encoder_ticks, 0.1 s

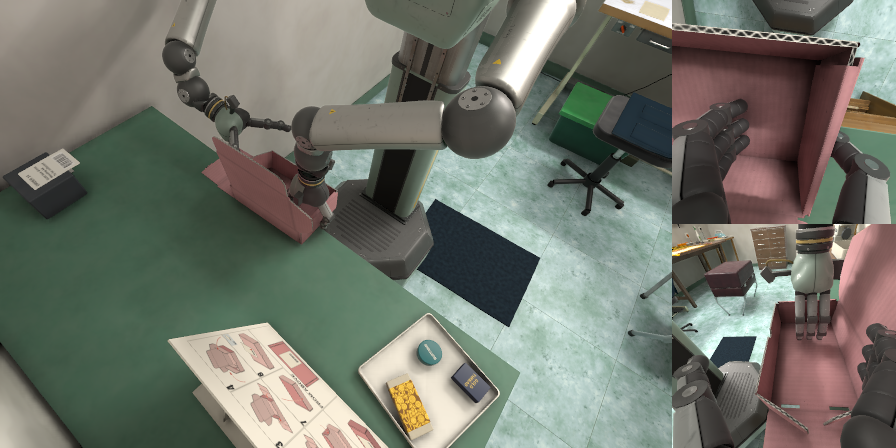R joints 39 57 -67 89 -49 44 107, 432 -150 892, -13 93 -34, 99 13 -1, 126, tips 0 -92 135, 23 90 136, 0 90 136, -23 90 136. L joints 79 14 -110 90 -64 -10 79, 468 18 807, 0 -6 -100, -6 100 -6, 79, tips 0 49 145, 23 -48 147, 0 -47 147, -23 -48 147. Torso joints 796. Base. Camera 867 364 1577, -46 -30 -84, -63 78 7
2496,2699,1283,3060,1490,2549,3268,126,0,-92,135,23,90,136,0,90,136,-23,90,136,2942,2202,794,3068,1322,1932,2943,79,0,49,145,23,-48,147,0,-47,147,-23,-48,147,796,0,0,2048

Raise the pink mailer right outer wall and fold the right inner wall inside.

2536,2724,1230,2983,1463,2630,3205,126,0,-92,134,23,89,137,0,90,137,-23,90,136,2940,2158,783,3022,1297,1935,2950,80,0,50,145,23,-48,147,0,-48,147,-23,-48,147,795,0,0,2048
